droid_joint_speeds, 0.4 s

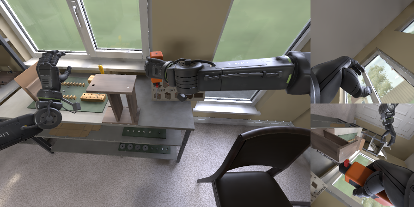R joints 106 30 -106 114 22 -42 10, 579 34 1216, 94 -2 -34, 0 100 -5, 29, tips 13 16 106, 21 66 109, 4 48 100, -10 47 98, -28 71 93. L joints 28 83 -48 121 -73 -62 137, 534 353 1257, 100 1 0, 0 0 -100, 40, tips 13 -13 104, 17 -66 105, 3 -66 105, -10 -66 102, -23 -67 92. Torso joints 827. Base. Head 4 47. Camera 134 7 1496, 68 5 -73, 7 -100 0

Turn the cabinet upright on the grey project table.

[-0.06, 0.00, 0.00, 0.01, -0.07, -0.02, 0.02, 0.83, 0.000, 0.000, 0.000, 0.000, 0.000, 0.000, 0.000, 0.000, 0.000, 0.000, 0.000, 0.000, 0.000, 0.000, 0.000, -0.05, -0.03, 0.01, -0.03, -0.05, -0.02, 0.02, 0.50, 0.000, 0.000, 0.000, 0.000, 0.000, 0.000, 0.000, 0.000, 0.000, 0.000, 0.000, 0.000, 0.000, 0.000, 0.000, -0.090, 0.000, 0.000, 0.000, 0.00, 0.00]
